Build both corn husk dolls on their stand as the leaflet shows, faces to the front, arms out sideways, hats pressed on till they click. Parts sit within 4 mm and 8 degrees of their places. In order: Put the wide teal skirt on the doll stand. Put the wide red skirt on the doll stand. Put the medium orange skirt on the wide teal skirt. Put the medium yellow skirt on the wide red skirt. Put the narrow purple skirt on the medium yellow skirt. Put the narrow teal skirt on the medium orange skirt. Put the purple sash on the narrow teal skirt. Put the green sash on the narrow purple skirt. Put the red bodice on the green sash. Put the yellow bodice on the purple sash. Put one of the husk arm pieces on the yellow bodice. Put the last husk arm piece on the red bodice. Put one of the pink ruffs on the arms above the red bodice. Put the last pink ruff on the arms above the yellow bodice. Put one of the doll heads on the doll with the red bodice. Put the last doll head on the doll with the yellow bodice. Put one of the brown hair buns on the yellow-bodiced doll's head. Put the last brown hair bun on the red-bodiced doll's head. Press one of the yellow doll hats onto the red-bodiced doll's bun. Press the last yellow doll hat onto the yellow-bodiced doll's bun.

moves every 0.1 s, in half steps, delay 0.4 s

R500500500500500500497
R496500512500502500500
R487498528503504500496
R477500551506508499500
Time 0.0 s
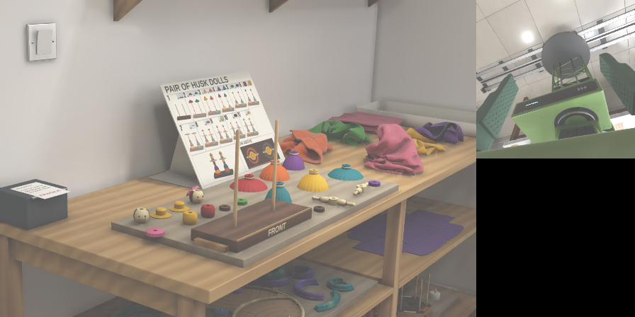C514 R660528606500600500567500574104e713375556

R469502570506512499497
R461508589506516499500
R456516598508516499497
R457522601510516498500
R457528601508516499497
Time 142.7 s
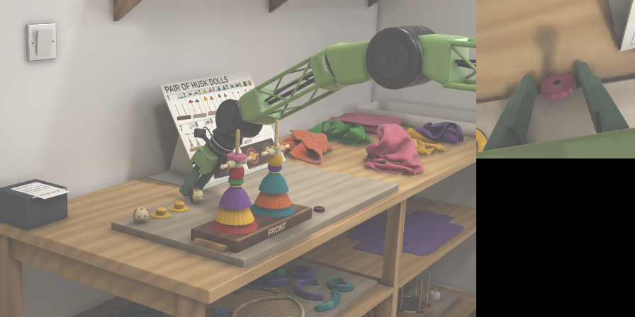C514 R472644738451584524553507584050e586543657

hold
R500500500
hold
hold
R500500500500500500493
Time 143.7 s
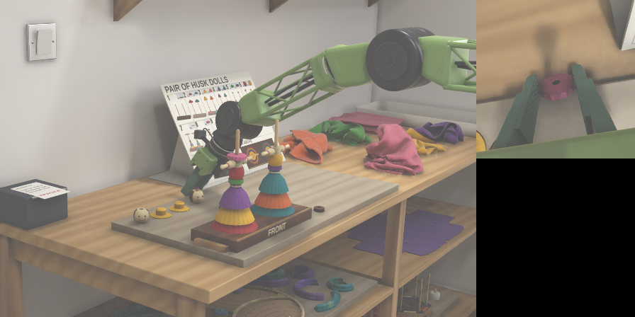C514 R472645738451584524553507584039e586544657

R500484500500496500500
R498468499499494502500
R499450494497488503500
R502442488496480505500
R507430482495474506500
R510422478495470506500
R515420471495468509500
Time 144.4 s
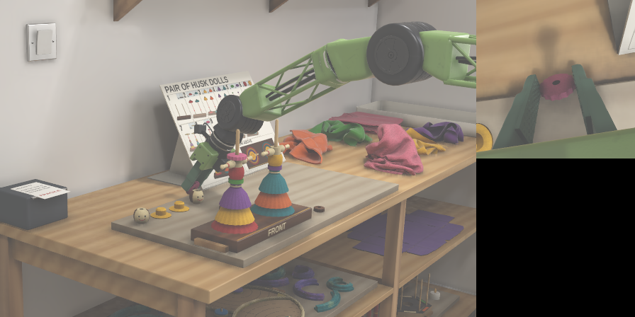C514 R472640738449583522551508586039e586542657

R519422467494468511500
R526420462493468512500
R530424457494468513500
R534424455495468516500
R538424453495468519500
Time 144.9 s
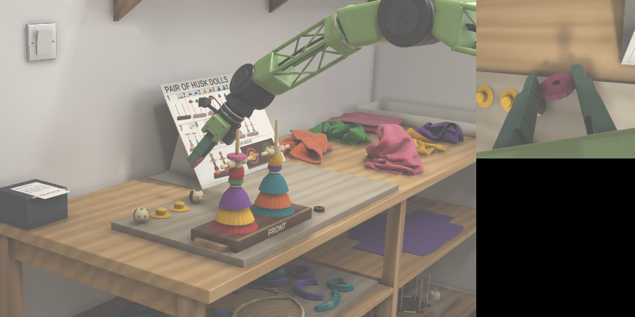C514 R475621732440580506527513595039e591523660

R541430449496470520500
R545432444497470523500
R548436444496470525500
R551440446497472526500
R554444443497474526500
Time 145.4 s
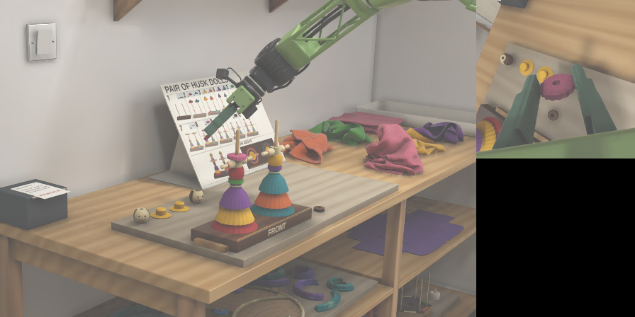C514 R483601720430570484497518598039e599500662

R555446439497476529500
R558456441496478530500
R559462443495478532500
R561470441495480532500
R561476441494482533500
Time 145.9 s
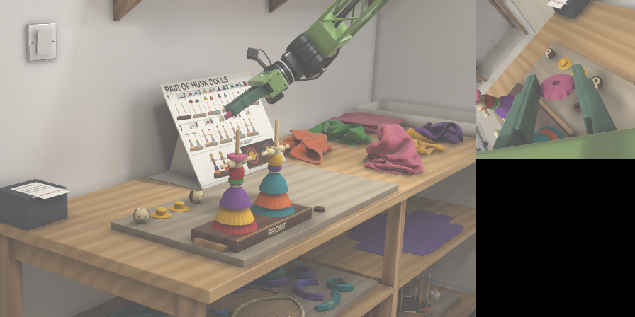C514 R496584705422552466469516594039e609481662

R560488445492484535500
R555498454491486534500
R542508464489488530500
R527512476490492525500
R513516487492494519500
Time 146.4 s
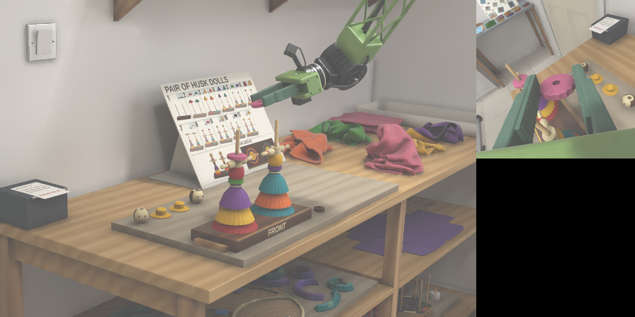C514 R511576691417530452452508587039e616472664

R506514492496496512500
R503508497498498506500
hold
hold
hold
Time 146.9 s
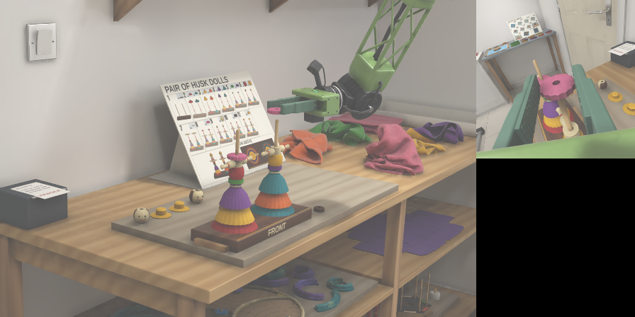C514 R520577683417504444444501583039e616479668

R502508501
R503514503
R500518503
R500518500
R500520500
R500522500
